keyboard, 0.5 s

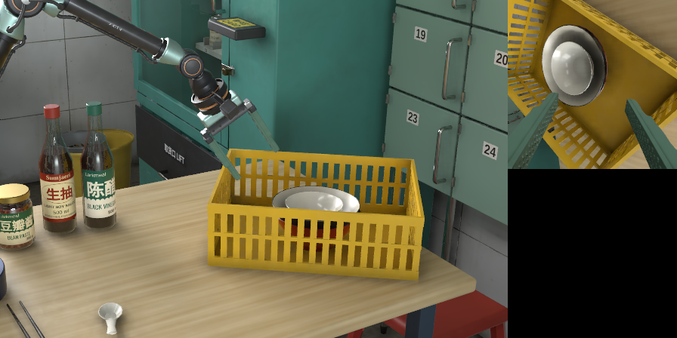R 12 584 1500, 51 84 18, -79 54 -28, 79. Camera 782, 1 37 93, 100 -2 0

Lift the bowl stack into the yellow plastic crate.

> a13 r21 s5
